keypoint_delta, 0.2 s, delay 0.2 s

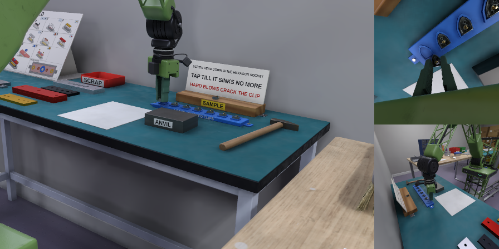R -66 314 1235, 0 100 0, 59 0 -81, 19. Camera 338, 1 30 95, 100 -5 0

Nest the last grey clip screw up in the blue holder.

R504505522496499491504499510
